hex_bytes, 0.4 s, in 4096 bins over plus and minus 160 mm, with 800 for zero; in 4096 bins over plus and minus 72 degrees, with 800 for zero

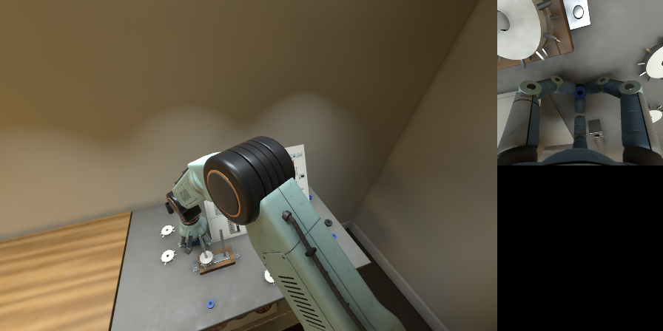R -189 674 372, 0 100 0, -91 0 42, 17, tips 0 -16 134, 14 8 134, -14 8 134. Base. Camera 1534, 0 63 78, 100 0 0

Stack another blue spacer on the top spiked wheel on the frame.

7FF7F7766800800800FDE8008277A57787B27668837B2767800800800
